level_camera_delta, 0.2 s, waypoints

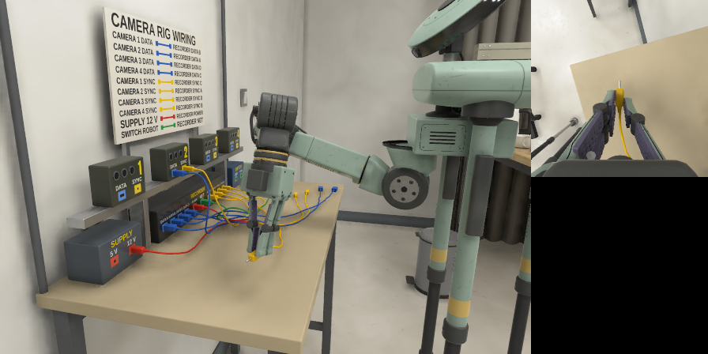R -12 281 643, -13 96 -24, -86 1 51, 13. Base. Camera 381, 0 23 97, 100 0 0

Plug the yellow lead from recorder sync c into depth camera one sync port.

R478475514500518501487
